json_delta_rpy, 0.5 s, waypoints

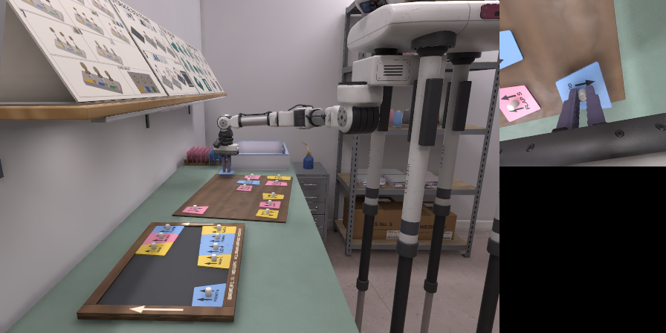R 706 -442 43, 0 -1 -100, 98 -18 0, 12. Base. Camera 553 1024 410, 3 -97 -23, -100 -3 -1

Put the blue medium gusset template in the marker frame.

{"arm": {"position": {"x": -8.3, "y": 74.6, "z": 25.5}, "rotation": {"roll": 0.3, "pitch": 0.1, "yaw": 0.5}, "grip": 0.00}, "base": {"forward": -0.1, "left": -0.2, "turn_left": 0.0}}
